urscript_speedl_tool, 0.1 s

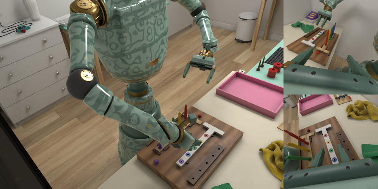R 138 690 570, 58 71 40, 57 0 -82, 42. L 210 642 909, -48 39 -79, -85 0 52, 110. Base. Camera 1588, -6 62 78, 100 9 0

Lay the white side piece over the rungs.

speedl(in_tool([-0.057, -0.011, 0.069, 0.30, -0.01, -0.27]), a=5) # right
rq_move(158) # right
speedl(in_tool([0.000, 0.000, 0.000, 0.00, 0.00, 0.00]), a=5) # left
rq_move(0) # left
set_base([0.000, 0.000, 0.00])
